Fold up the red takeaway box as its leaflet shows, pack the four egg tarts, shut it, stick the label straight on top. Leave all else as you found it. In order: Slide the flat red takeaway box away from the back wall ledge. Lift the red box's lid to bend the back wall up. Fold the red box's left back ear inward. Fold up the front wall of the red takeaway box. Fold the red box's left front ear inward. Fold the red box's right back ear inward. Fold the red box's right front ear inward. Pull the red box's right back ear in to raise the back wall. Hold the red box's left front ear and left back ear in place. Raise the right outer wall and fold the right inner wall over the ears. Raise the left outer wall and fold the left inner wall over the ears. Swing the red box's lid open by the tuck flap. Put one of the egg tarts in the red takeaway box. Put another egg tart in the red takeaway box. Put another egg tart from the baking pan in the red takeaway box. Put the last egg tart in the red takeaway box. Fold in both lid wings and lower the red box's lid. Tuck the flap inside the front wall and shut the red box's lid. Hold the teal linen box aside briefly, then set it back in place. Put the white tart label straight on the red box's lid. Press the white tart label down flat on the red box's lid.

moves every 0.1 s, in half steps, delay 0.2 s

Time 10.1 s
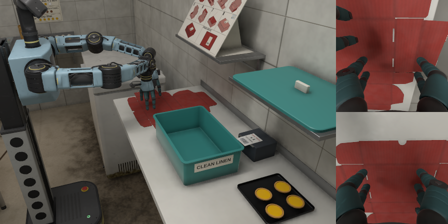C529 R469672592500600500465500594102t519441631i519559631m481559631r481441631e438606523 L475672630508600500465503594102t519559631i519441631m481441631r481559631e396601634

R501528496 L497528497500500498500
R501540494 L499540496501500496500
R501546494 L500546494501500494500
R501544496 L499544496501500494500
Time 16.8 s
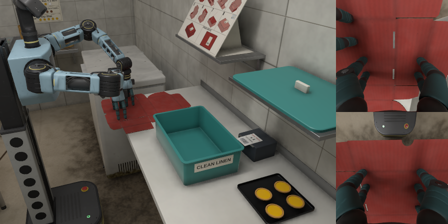C529 R431683584501600500464500593103t519440631i519559631m481559631r481440631e439610510 L436683622500600500465500594102t518559632i519441631m481441631r481559631e382589660

L498456500m500500501
L498464500
Rr500502500
hold
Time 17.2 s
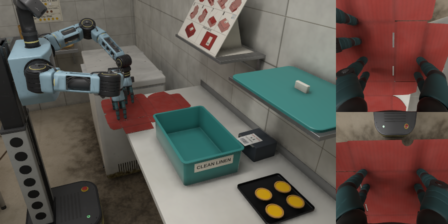C529 R431683584501600500464500593103t518440631i519559631m481559631r481441631e439610510 L436677622500600500465500594101t519559631i519441631m481441631r481559631e380587661

hold
hold
Ri500499501r500501501
Rt501503501
L496500499
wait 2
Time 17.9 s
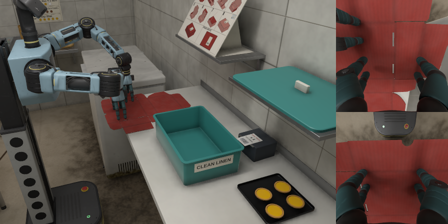C529 R431683584501600500464500593103t519441631i519559631m481559631r481441631e439610510 L436676622500600500465500594101t519559631i519441631m481441631r481559631e380586661

Rt500502500
L499498498
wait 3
Ri500498500 L503490505t500489500i500512500m500511500r500488500
Rm500499501 L509480513500500498500
L519474523497500495500t500490500i500512500m500511500r500488500
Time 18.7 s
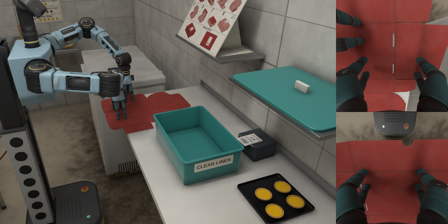C529 R431683584501600500464500593102t519441631i519559631m481559631r481441631e439610510 L436676622500600500465500594101t519558632i519442631m481441631r481558631e380586661

L529472532494500492500t500490493i500511492m500511495r500488491
L537472540490500489500t500489488i500512487m500511490r500487487
Rr500502500 L546474548487500484500t500484483i500516483m500515484r500484483
L552480556483498479500t500492495i500506499m500508497r500496499
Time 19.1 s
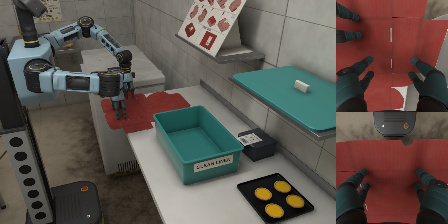C529 R431683584501600500464500593101t519441631i519559631m481559631r481441631e439610510 L439673626502600498465503594069t519543628i519457628m481456629r481542628e378586663

L559488560478498474500t501492498i500513496m500516495r500487496
L562492565474498471500t501497496i500504495m500504494r500496495
L566496568473498469500i500501494m500500494r500498494
Rt500501501 L566498568473498469500i500499495m500499494r500501496
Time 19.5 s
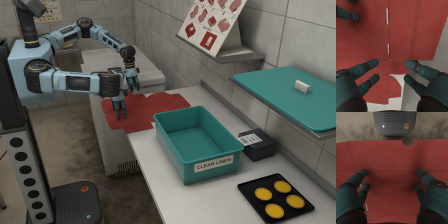C529 R431683584501600500464500593101t519441631i519559631m481559631r481441631e439610510 L448670634513598488465516593043t518530618i519471619m481471621r481529619e374590668

Ri500499501 L564500565473498469500t500496497i500507496m500506497r500493496
L563502563475498469500t500501500i500499500m500500499r500501500
R497506497500502500500 L558506556476498471500t500501500i500499500m500500499r500502500
R495506497501502494500r500501500 L551516542483498477500i500497500m500498499r500504500
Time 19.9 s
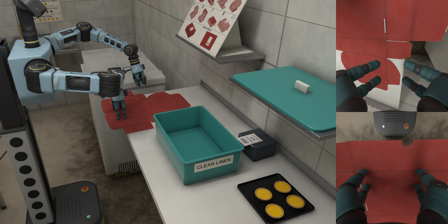C529 R431683584501600500464500593102t519441631i519559631m481559632r481441631e439610510 L459669644528592474469535588036t519527612i519474613m481473614r481525613e371597672

R495506497503500488500m500500499 L542528523487498484500
R493506496506500483500 L536540505
R493506496507500481500e500494498 L530546495
R493506496507500481500e500492498 L528548488
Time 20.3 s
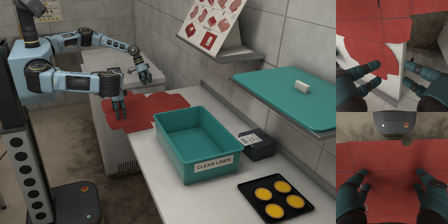C529 R431683584504600502465500594102t519441631i519559631m481559631r481441631e439610510 L467672650539586466473546584041t519529613i519472613m481471613r481529613e372605671

R495506497507500481500i500500499r500500501e500494500 L524548487500500498500
L517534490
Rm500500501
L503508497
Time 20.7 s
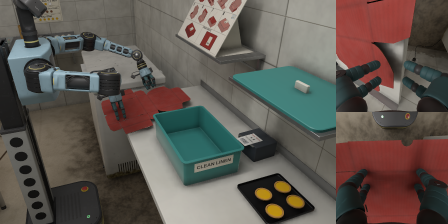C529 R430683584514599505465500594102t519441631i519559631m481559631r481441631e439608509 L471680649540585465473547584041t519529613i519472613m481471613r481529613e377610666

Rt500502500i500500501 L500502498
hold
hold
L506498477503498497500
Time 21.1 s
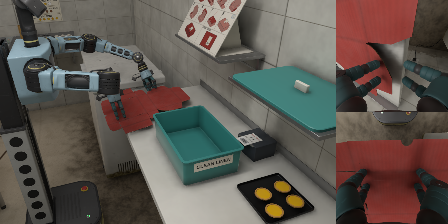C529 R430683584516599506465500594102t519441631i519559631m481559631r481441632e439608509 L472681649540585465473547584041t519529613i519472613m481471613r481529613e378610666

L515498454505494495500
Rr500500499 L520498435506494493500
L521496431508494492500
R498506500497500505500m500499500 L514478446512494484500
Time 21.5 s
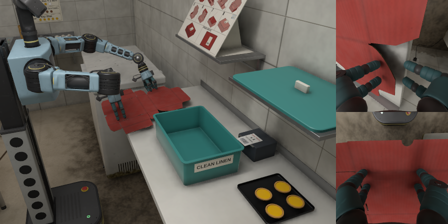C529 R430683584516599506465500594102t519441631i519559631m481559631r481441632e439608509 L474681645542585467473546584041t519529613i519472613m481471613r481529613e379609665

R500506500495500511500r500499500 L503458462518498476500
R500506500494500515500 L490442475523502467500
R500506500494500517500m500499500 L478436480526508463500i500499500
R500506500493500519500 L465438483529514460500e462424528
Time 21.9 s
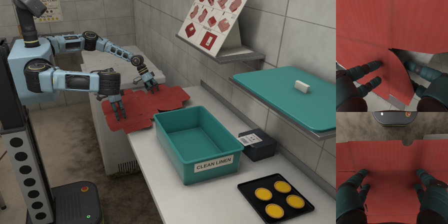C529 R430683584512599505465500594102t519441631i519559631m481559631r481441631e439609509 L477678637550583474475542587041t519529613i519472613m481471613r481529613e378602666

R500506498493500521500t500500501 L453442480531520460500e449454539
R500508498t500499500 L444448478533524459500e433496553
L438450476535526457500e421532563
L434454477536528455500e417560560
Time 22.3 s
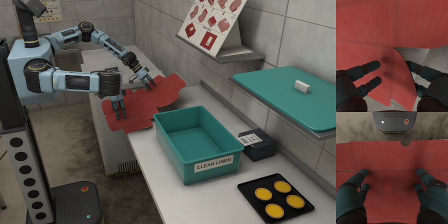C529 R430682584503600502465500594101t519442632i519559631m481559631r481440631e439609510 L472668635565574483489532594041t519529613i519471613m481471613r481529613e371593671

Rr500501501e499500504 L431454479538530456500e411570558
Rm500501500r500502501 L429462480537532458500e410568546
L424468481536536464500e410556537
L422480483534542471500e412542530
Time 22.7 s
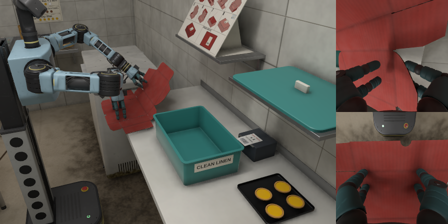C529 R430682585501600501465500594102t519441631i519559631m481558631r481440631e439609510 L462661631578561485509513599042t519529613i519471613m481471613r481529613e357602681

L419488484530548481500e416520524
Rr500503501 L419496484527554492500
L419502484523558499500
Rm500502500e500508502 L421506485519560505500t500499499e459440508
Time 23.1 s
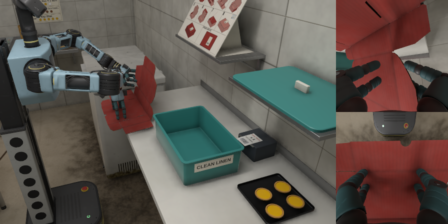C529 R430682585501600501465500594102t519441631i519559631m481558631r481440631e439609510 L449658629582553476532492594042t519529613i519471613m481471613r481529613e344607685

L425510487517558508500e470432503
Rr500503501 L436510490514550510500e479446501
L448508493512540509500e484472500
Rr500504501 L467506494507526506500r500499500e494488499
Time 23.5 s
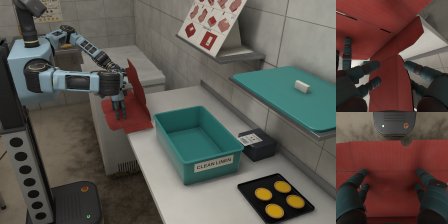C529 R430683585501600501465500594102t519441631i519559631m481559631r481440631e439609510 L437660626570558458560484578041t519528612i519471613m481471613r481529613e337598686

L483504494503514503500e498496500
Ri500500499 L509496498499496498500r500499499e504500501
L529490501493478494500t500501501e513514499
R499506498500500502500t500499499e500504502 L551486502490460491500e516540500
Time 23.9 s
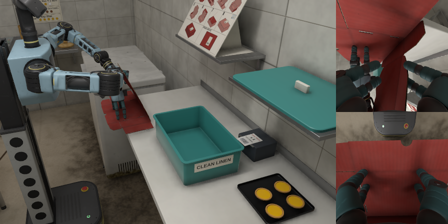C529 R430683584501600501465500594102t519441631i519559631m481559631r481440631e439609510 L432661626562562451571483569041t519528612i519471613m481471613r481529613e336596686

Rt500499500e500502502 L569484505484448490500
Rt500499500 L582486508480438491500
L592486512474434496500
L595494515470434505500
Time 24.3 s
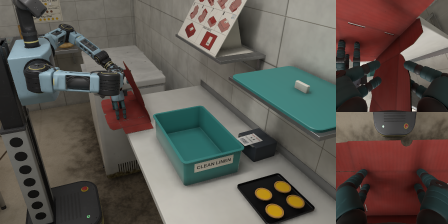C529 R431683585501600500465500594103t519441631i519559630m481559631r481441631e439609510 L439660627572558462555485582041t519529613i519471613m481471613r481529613e340603686

Ri500500501 L594502519468440513500
L582506527469448515500e567520478
L563508536474458514500
Rt500501500 L530504553483472510500
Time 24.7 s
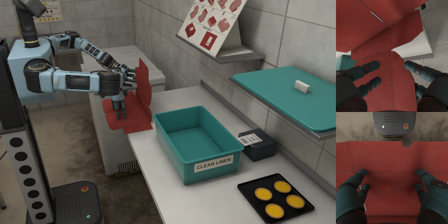C529 R431683585500600500465500594103t519440631i519559631m481560631r481441631e439609511 L454659630580556479525500597041t519529613i519471613m481471613r481529613e350610683

L504502565492486508500
Ri500499500r500504501 L486504565503504511500
Rm500499500 L482506555513520516500
Ri500498500 L482508541521534524500r500501501
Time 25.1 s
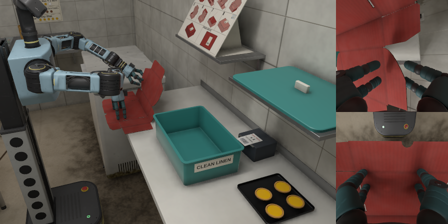C529 R431683584500600500465500594103t519441631i519560631m481560631r481441631e439609511 L459660639579559485511511599042t519529613i519471613m481471613r481528612e350609683

L485510529526544529500
Ri500498501 L487510519529550534500
Rm500499501 L486512513528552536500
Rr500504502 L485512511530554538500e550478480
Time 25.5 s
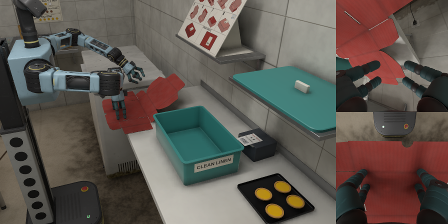C529 R431683585500600500465500594103t519441631i519559631m481560631r481441631e439609511 L456662646568571479527502596042t519529613i519471613m481471613r481529613e350603683

L485512509530556538500
Rt500500501 L485512509530556538500
Rm500499500r500504501 L485512509530556538500
L485512509530554538500
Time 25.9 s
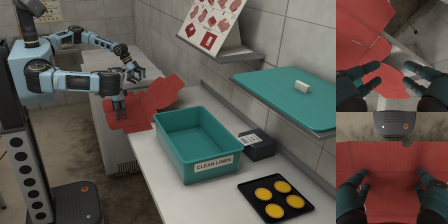C529 R431683585500600500465500594102t519441631i519559631m481560631r481441631e439609511 L453665648545586476554496584042t519529613i519471613m481471613r481529613e358600680

L485512511530554538500
Rm500499500 L487514511530554538500
L487516509530554538500
Rm500498500 L488520507531550534500
